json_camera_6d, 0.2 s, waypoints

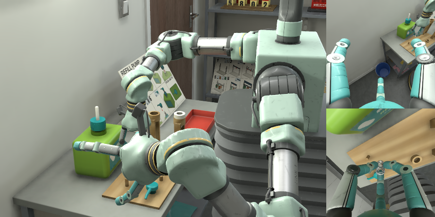R -90 141 1436, -3 92 39, 98 -5 20, 15, tips 0 -16 146, 13 8 146, -14 8 146. L -98 106 874, -60 12 79, 60 -58 54, 142, tips 0 82 147, 71 -41 147, -71 -41 147. Base. Camera 813, -1 -92 -40
{"right": {"position": [-0.090, 0.141, 1.436], "rotation": [-0.203, -0.388, 0.899, 0.979, -0.055, 0.198], "gripper": 0.015, "thumb": [0.000, -0.016, 0.146], "index": [0.013, 0.008, 0.146], "middle": [-0.014, 0.008, 0.146]}, "left": {"position": [-0.098, 0.106, 0.874], "rotation": [-0.530, -0.802, -0.275, 0.603, -0.585, 0.543], "gripper": 0.142, "thumb": [0.000, 0.082, 0.147], "index": [0.071, -0.041, 0.147], "middle": [-0.071, -0.041, 0.147]}, "base": [0.000, 0.000, 0.000]}

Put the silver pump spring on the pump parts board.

{"right": {"position": [-0.077, 0.186, 1.446], "rotation": [-0.202, -0.383, 0.902, 0.979, -0.089, 0.181], "gripper": 0.000, "thumb": [0.000, -0.008, 0.142], "index": [0.003, 0.002, 0.141], "middle": [-0.002, 0.001, 0.140]}, "left": {"position": [-0.098, 0.106, 0.874], "rotation": [-0.529, -0.803, -0.274, 0.603, -0.584, 0.543], "gripper": 0.142, "thumb": [0.000, 0.082, 0.147], "index": [0.071, -0.041, 0.147], "middle": [-0.071, -0.041, 0.147]}, "base": [0.000, 0.000, 0.000]}
